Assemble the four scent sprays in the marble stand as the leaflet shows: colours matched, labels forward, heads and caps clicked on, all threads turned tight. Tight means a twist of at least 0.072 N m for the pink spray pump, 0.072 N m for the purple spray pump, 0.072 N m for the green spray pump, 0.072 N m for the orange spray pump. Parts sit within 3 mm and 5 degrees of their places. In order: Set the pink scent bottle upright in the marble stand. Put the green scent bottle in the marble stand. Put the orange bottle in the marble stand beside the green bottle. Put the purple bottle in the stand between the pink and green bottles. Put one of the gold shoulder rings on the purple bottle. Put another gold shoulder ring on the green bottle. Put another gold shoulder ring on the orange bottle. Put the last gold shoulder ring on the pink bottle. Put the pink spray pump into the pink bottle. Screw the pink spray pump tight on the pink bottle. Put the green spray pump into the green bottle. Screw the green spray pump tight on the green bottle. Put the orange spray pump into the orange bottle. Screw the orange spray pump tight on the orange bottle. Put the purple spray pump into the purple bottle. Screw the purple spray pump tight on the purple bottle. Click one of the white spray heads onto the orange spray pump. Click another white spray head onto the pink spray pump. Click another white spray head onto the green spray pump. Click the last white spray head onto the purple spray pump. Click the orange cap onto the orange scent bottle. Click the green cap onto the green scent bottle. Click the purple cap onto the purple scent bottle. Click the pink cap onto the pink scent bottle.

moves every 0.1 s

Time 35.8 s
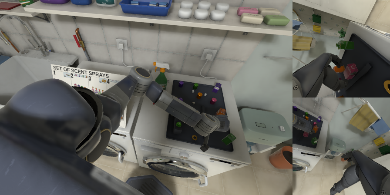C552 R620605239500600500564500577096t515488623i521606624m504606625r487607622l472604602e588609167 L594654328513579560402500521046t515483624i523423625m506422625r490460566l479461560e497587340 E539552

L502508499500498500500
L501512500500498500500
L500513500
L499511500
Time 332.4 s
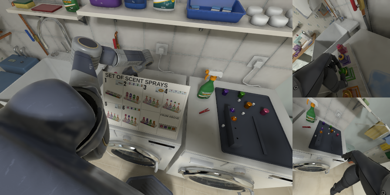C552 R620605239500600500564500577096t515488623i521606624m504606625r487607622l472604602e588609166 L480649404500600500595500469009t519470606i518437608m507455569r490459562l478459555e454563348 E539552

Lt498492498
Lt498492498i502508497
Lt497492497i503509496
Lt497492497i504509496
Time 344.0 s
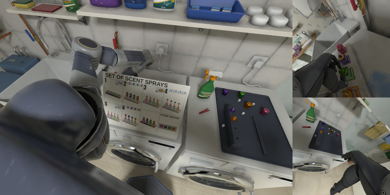C552 R620605239500600500564500577096t515488623i521606624m504606625r487607622l472604602e588609166 L480649404500600500595500469009t520470606i518437607m507455569r490459562l478459555e454563348 E539552

Lt498492498i501508498
Li501507498
hold
Lt498493497i502507497
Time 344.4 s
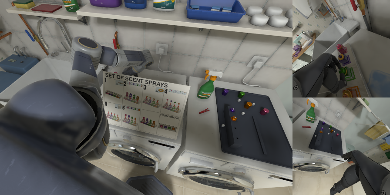C552 R620605239500600500564500577096t515488623i521606624m504606625r487607622l472604602e588609166 L480649404500600500595500469007t518469607i518439608m507455569r490459562l478459555e454563348 E539552

Lt498493497i503507497
Lt498493497
Lt498493497i502507497
Li501507497
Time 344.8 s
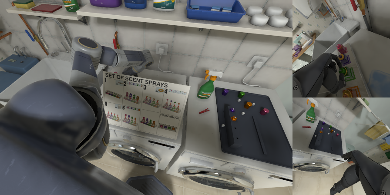C552 R620605239500600500564500577096t515488623i521606624m504606625r487607622l472604602e588609166 L480649404500600500595500469006t516468606i522439608m507455569r490459562l478459555e454563348 E539552

Lt498493498
Lt498502500i502499500
Lt497503500i502496500
Lt498504500i502494500
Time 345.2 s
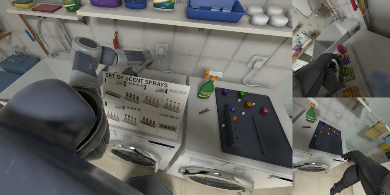C552 R620605239500600500564500577096t515488623i521606624m504606625r487607622l472604602e588609166 L480649404500600500595500469009t512470606i524437608m507455569r490459562l478459555e454563348 E539552

Lt501503500i500495500
Lt504502500i496497500
Lt507501500i494499500
Lt506501500i494499500
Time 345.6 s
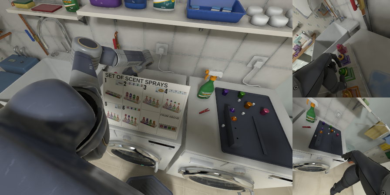C552 R620605238500600500564500577096t515488623i521606624m504606625r487607622l472604602e588609166 L480649404500600500595500469014t517473606i519433608m507455569r490459562l478459555e454563348 E539552

Lt504498500i497502500
Lt502495499i500507499
Lt500491498i501511498
Lt498491498i502510497
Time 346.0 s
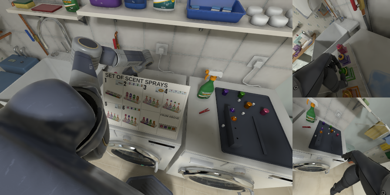C552 R620605239500600500564500577096t515488623i521606624m504606625r487607622l472604602e588609166 L480649404500600500595500469007t519469606i518439608m507455569r490459562l478459555e454563348 E539552

hold
hold
hold
Lt499494497
hold
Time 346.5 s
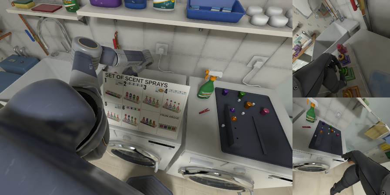C552 R620605239500600500564500577096t515488623i521606624m504606625r487607622l472604602e588609167 L480649404500600500595500469007t518469607i519439608m507455569r490459562l478459555e454563348 E539552

Lt499494497
Li502507497
hold
Lt499502500i501499500
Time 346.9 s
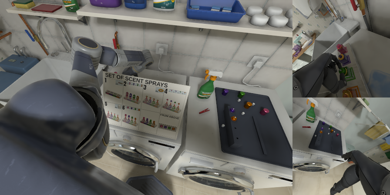C552 R620605239500600500564500577096t515488623i521606624m504606625r487607622l472604602e588609167 L480649404500600500595500469007t518469606i520439608m507455569r490459562l478459555e454563348 E539552

Lt499503500i500496500
Lt499504500i500494500
hold
Lt501502500i499497500
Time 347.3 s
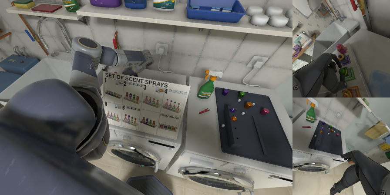C552 R620605239500600500564500577096t515488623i521606624m504606625r487607622l472604602e588609166 L480649404500600500595500469013t517473606i520433608m507455569r490459562l478459555e454563348 E539552

Lt502501500i498499500
Lt503500500i497500500
Lt502499500i498502500
Lt501496499i500505499
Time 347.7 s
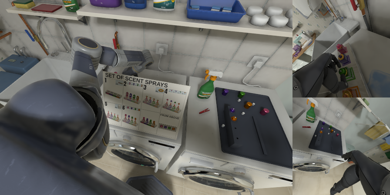C552 R620605239500600500564500577096t515488623i521606624m504606625r487607622l472604602e588609166 L480649404500600500595500469014t519473606i517433608m507455569r490459562l478459555e454563348 E539552

Lt500492498i501509498
Lt500490498i502510498
Lt498493498i501508498
hold
